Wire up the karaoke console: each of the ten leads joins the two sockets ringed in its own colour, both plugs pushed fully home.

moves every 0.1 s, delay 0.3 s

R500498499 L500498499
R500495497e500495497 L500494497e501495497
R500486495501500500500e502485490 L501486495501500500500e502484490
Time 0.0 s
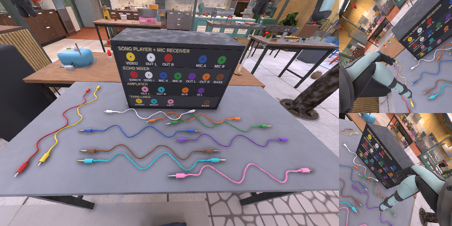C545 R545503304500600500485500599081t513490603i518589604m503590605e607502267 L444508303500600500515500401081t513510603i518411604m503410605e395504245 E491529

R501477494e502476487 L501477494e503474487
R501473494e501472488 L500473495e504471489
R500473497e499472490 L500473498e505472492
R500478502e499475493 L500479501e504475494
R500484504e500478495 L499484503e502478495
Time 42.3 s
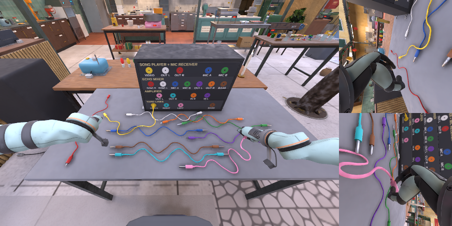C545 R590616324537585539433495574003t515527591i515548592m505538553e632537247 L420605325447584506496505400014t514479590i514442591m505464563e378551264 E500535

R452500522500483500500t502516492i504485490
R453500522500483501500t502518490i504483488
R453500521501483501500t502519489i504482487
R453500521501483500500t503520488i505481486e466496536
R453501522500483500500e458493537
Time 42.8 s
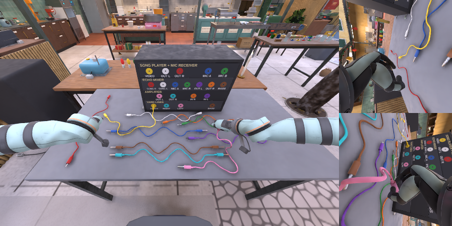C545 R563617337522585548413495549003t514527591i515548592m505538553e623539269 L420606325447584506496505400014t514479590i514442591m505464563e378551264 E500535

R454500523500483500500
R454499523501484501500
R457502523500485501500
R469503525500489500500
R482505527501494500500
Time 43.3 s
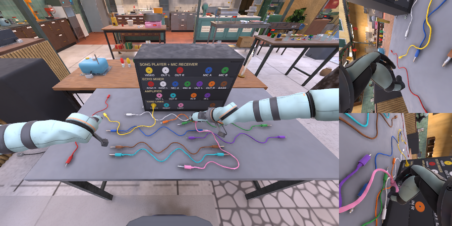C545 R536617350505585552402495518003t515527591i515548592m505538553e603536288 L420605325447584506496505400014t514479590i514442591m505464563e378551264 E500535

R493506527501497500500
R499506524
R501503513
hold
Rt502518489i504483487
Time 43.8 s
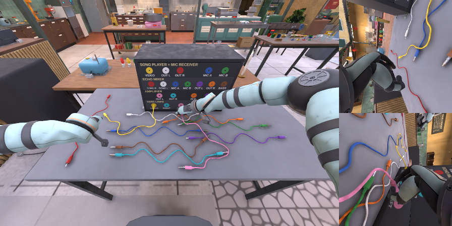C545 R521621365496585553400495500003t515527591i515548592m505538553e581537298 L420605325447584506496505400014t514479590i514442591m505464563e378551264 E500535

Rt501514493i503486491
Rt500510496i502490494m500501499
hold
hold
R502499498t501510495m500500501
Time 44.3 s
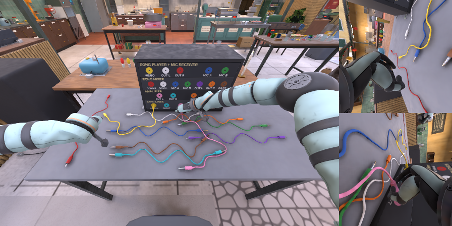C545 R521622369496585553400495500003t515527591i515548592m505538553e578539299 L420605325447584506496505400014t514479590i514442591m505464563e378551264 E500535

hold
hold
hold
R501498500498500500500
R500498502496500500500
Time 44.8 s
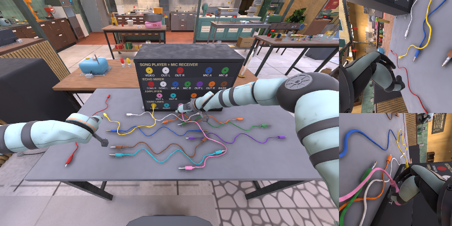C545 R521622368496585553400495500004t514527591i515548592m505538552e578539299 L420605325447584506496505400014t514479590i514442591m505464563e378551264 E500535

R500498503495500500500
R500497502495500500500
R500497502496500500500
R500498502496500500500
R501498501
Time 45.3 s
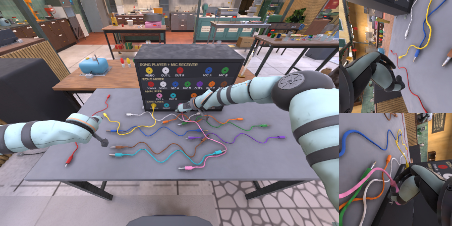C545 R521622369496587549400495500004t514527591i515548592m505538553e574538300 L420605325447584506496505400014t514479590i514442591m505464563e378551264 E500535

hold
hold
hold
R501498500e502506501
R501498502e502508501
R501498503
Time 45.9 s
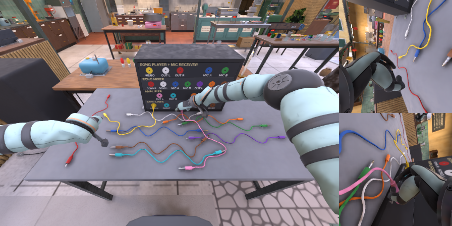C545 R521622370496590544400495500004t514527591i515548592m505538553e570538300 L420605325447584506496505400014t514479590i514442591m505464563e378551264 E500535

R501498503
R501499502
R500498503e499508501
R500498504
R501499503
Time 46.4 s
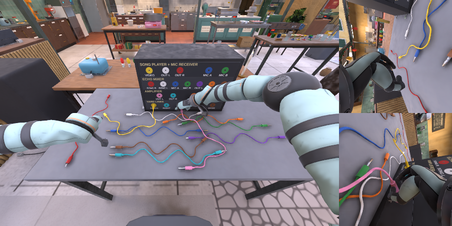C545 R521621372495590543400495500004t514527591i515548592m505538553e571540300 L420605325447584506496505400014t514479590i514442591m505464563e378551263 E500535

hold
hold
hold
R500498502t502511495i503488492
R500498505t502512495e497511501
